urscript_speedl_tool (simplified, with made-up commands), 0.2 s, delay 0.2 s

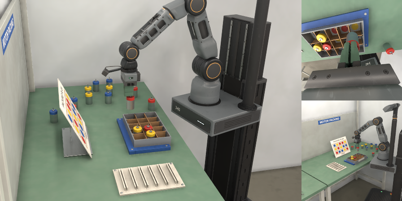R -78 600 1469, 0 100 1, -25 -1 97, 2. Base. Camera 770, 1 40 92, 100 -3 0

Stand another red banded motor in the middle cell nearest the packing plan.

speedl(in_tool([-0.008, -0.129, 0.079, 0.00, 0.00, 0.00]), a=5)
rq_move(254)
set_base([0.000, 0.000, 0.00])
